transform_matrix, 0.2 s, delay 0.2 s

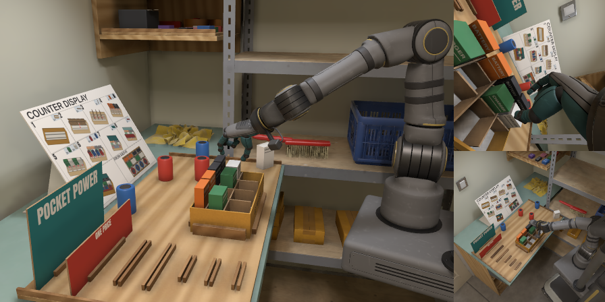R 471 153 147, 30 -32 -90, 94 28 22, 27, tips 13 12 104, 13 67 105, 5 37 62. Base. Camera 48 958 461, 46 -83 -32, -88 -48 1
matrix: -0.180 0.936 0.303 0.471 0.905 0.278 -0.321 0.153 -0.385 0.216 -0.897 0.147; gripper: 0.027; thumb: 0.013 0.012 0.104; index: 0.013 0.067 0.105; middle: 0.005 0.037 0.062
base: 0.000 0.000 0.000

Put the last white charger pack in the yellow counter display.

matrix: 0.012 0.963 0.270 0.484 0.950 0.074 -0.305 0.042 -0.313 0.260 -0.913 0.137; gripper: 0.030; thumb: 0.013 0.010 0.104; index: 0.013 0.069 0.105
